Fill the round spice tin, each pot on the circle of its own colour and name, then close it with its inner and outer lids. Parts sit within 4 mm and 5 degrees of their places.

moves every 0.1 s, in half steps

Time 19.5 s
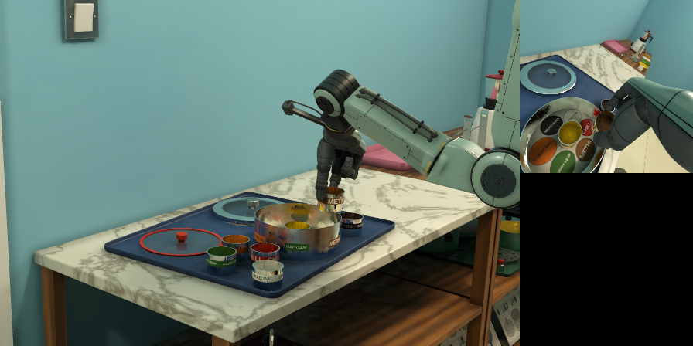C514 R534605647486599508546499589032t520521649i520589650m508554576r486552568e602576571

R478506467498512499500
R489506482498506499500
R497506494
R498504496497500501500
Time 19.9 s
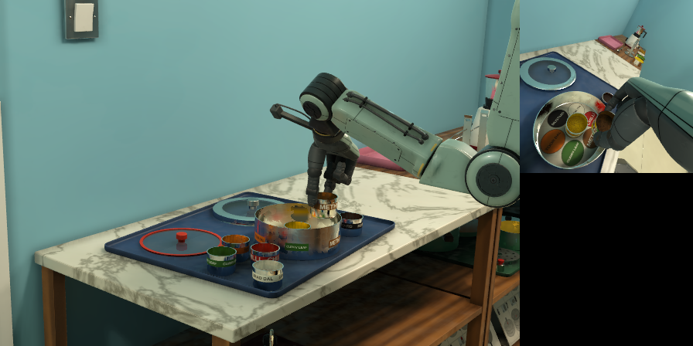C514 R531606642486599509552500586032t520521649i520589650m508554576r486552568e600575571

R498502499
hold
hold
R502512501496500507500
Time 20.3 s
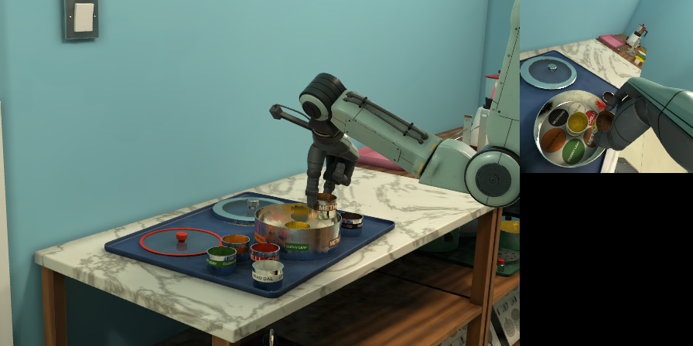C514 R530606642486599508552501586032t520521649i520589650m508554576r486552568e600575572

R504524500490502513500
R504536500491500511500
R502544501496500507500
R500548500
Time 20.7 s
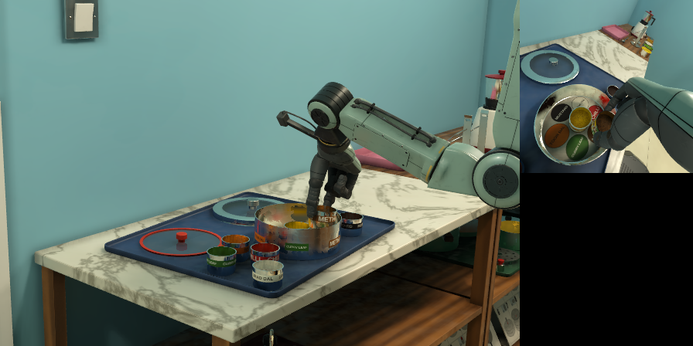C514 R531614642479598502552509585032t520521649i520589650m508554576r486552568e603576570

R500546500
R500542500
R500536500t502512498i501489498
R501524498t500504500i500496500
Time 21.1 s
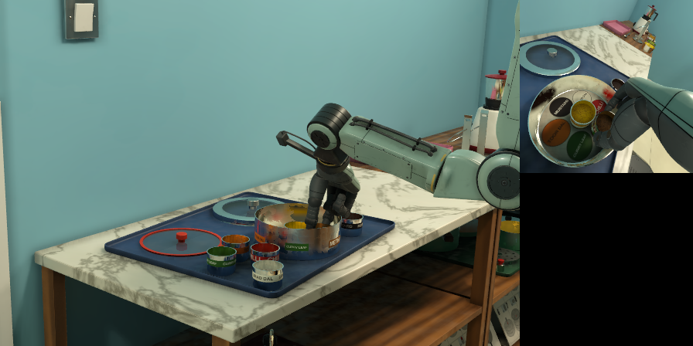C514 R531624642479598502552509585032t520521649i520589650m508554576r486552568e605576569

R500512500t500499500i500501500
R500504500
Ri500501500
Rt500499500i500501500
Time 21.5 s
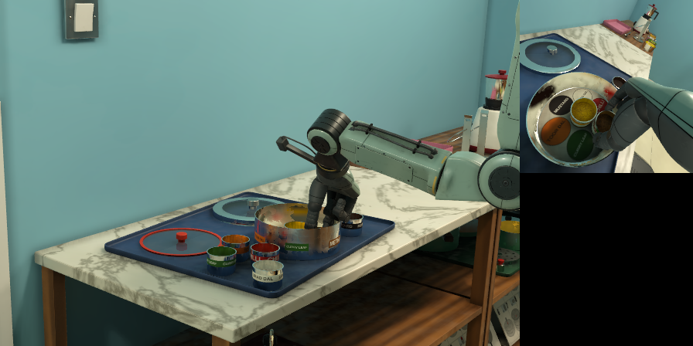C514 R531625642479598503552509585035t520518649i520591650m508554576r486552568e605576569

Ri500502500
R500498500t500498500
R500482500t500499500
R498460499t500499500i500502500m500500501r500499501
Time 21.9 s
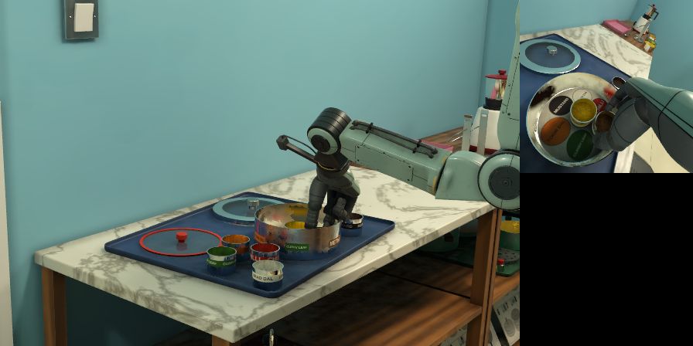C514 R531624642479598503552509585037t519517649i520593650m508554576r486552568e605576569

R492440493499494497500t500496500i500505500m500499506r500498505
R484432488497488494500t500495500i500506500m500500507r501497508
R471450479494482487500i500505500m500500507r501497508
R459476467494474483500t500498500m500500507r500499506
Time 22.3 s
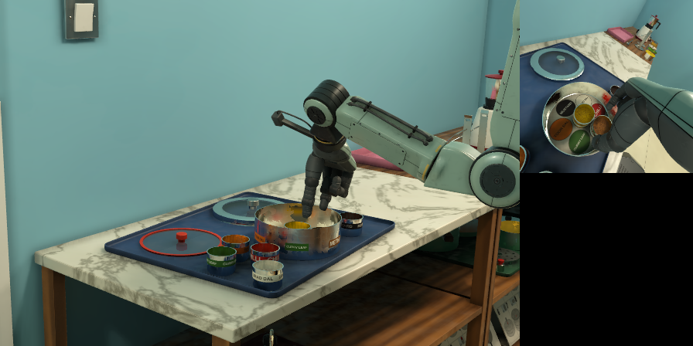C514 R527611639483599499545509589044t519513649i520599650m508554583r487549575e600575571

R454492464492470482500m500499506r500500504
R452498463490468481500
R452500463490468481500m500499502r500500502
R452502463492468482500
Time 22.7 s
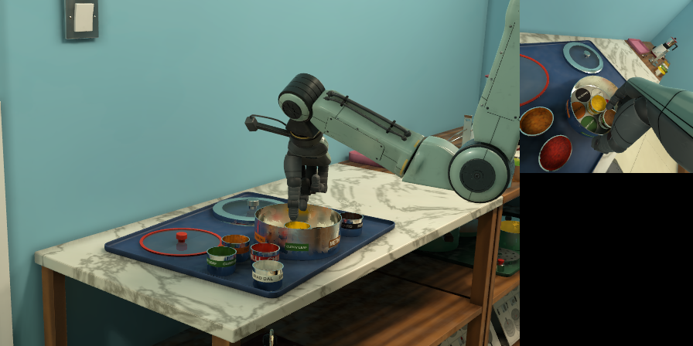C514 R518610630499600491524509597045t519512649i520600650m508553589r487549579e591574574

R454502464492470482500m500500501
R453504462492470482500
R453506462492468482500
R455512463491470483500
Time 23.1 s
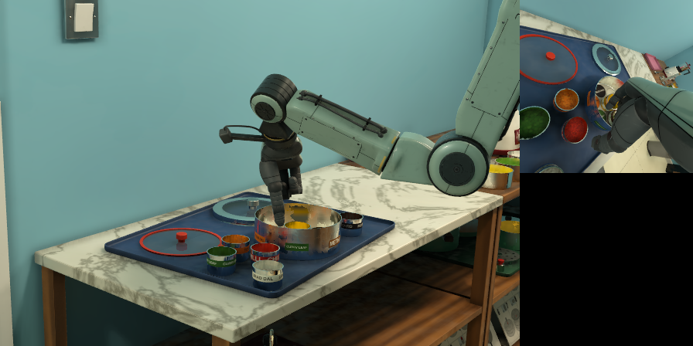C514 R508611622517598488502512599045t519512649i520600650m508553590r486549580e582571574

R461518468492474486500
R468524475494480490500
R483522486497488494500
R492516493
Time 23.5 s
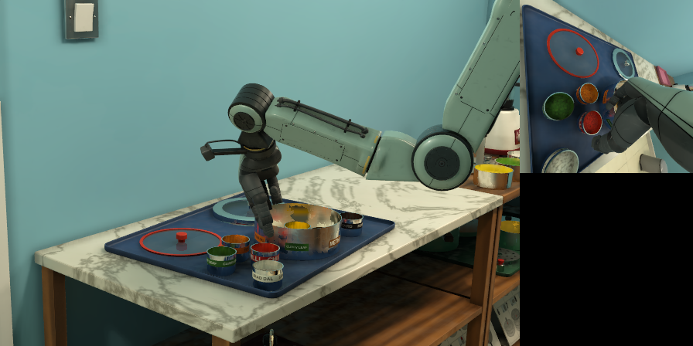C514 R501616616528595487488517598045t519512649i520600650m508553590r486549580e576569574

R498510499
R500506500
R502504501
hold
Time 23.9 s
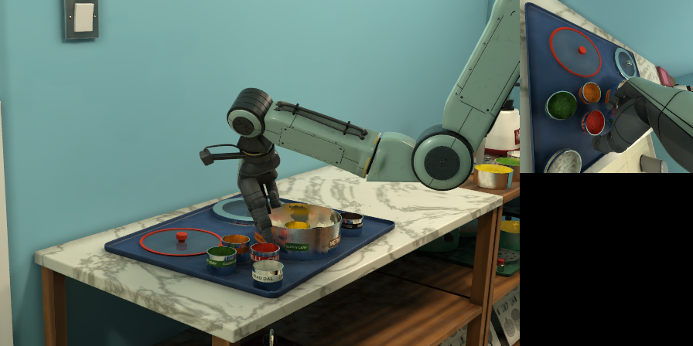C514 R501617616528595487488517598045t519512649i520600650m508553590r486549580e576569574

hold
hold
R500516500t500503500i500498500
R500534500t500507500i500493500m500500499r500500499
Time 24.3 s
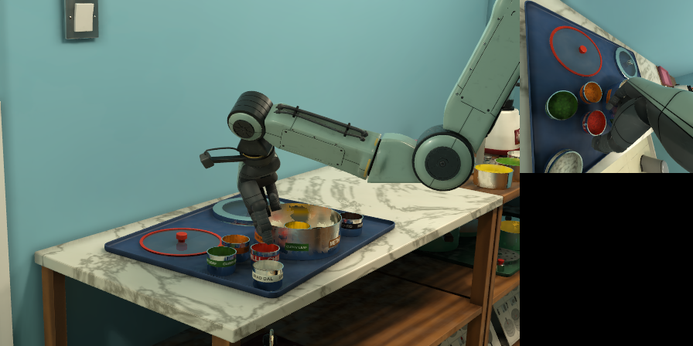C514 R501620616528595487488517598043t519513649i520599650m508553590r486549580e576569574

R500542500t500501500i500499500m499500500r500499500
R499538502500498500500t500502500i500498500m500500501
R500528500t500504500i500497500m500500501
R500516500t500504500i500495500
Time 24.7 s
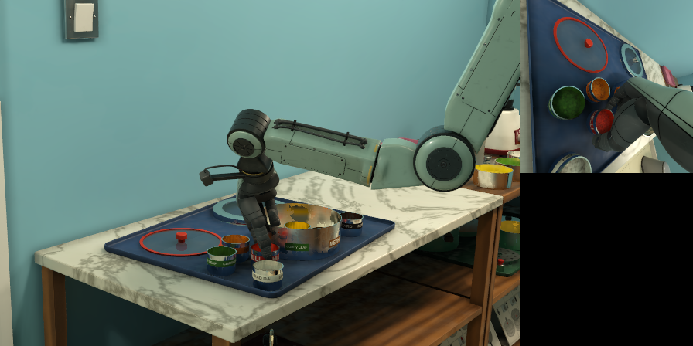C514 R501627616528595487487517598037t519518649i520594650m508552590r486548580e577570574

R500506500t500499500i500495500r500501500
Rt501507499i501492499m500500499r500501499
Rt501520497i502481497m500499496r500500497
Rt503533493i504472493r500500496
